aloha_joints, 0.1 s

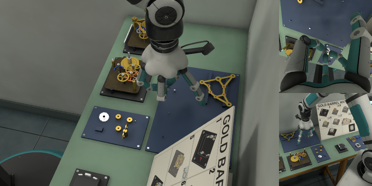R joints 15 38 100 0 41 139, 593 -143 104, 1 -1 -100, -90 -43 0, 20, tips 0 -18 132, 94 -30 143, 11 14 132, -11 15 132, -94 -31 143. Torso joints 768. Base. Camera 421 -609 711, 14 61 -78, 95 -30 -6
[0.262, 0.668, 1.743, -0.004, 0.721, 2.433, 0.13, 0.000, -0.018, 0.132, 0.094, -0.030, 0.143, 0.011, 0.014, 0.132, -0.011, 0.015, 0.132, -0.094, -0.031, 0.143, 0.768, 0.000, 0.000, 0.000]

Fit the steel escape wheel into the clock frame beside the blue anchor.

[0.209, 0.577, 1.842, -0.005, 0.725, 2.495, 0.03, 0.000, -0.016, 0.131, 0.093, -0.030, 0.143, 0.009, 0.012, 0.131, -0.009, 0.012, 0.131, -0.094, -0.031, 0.143, 0.768, 0.000, 0.000, 0.000]
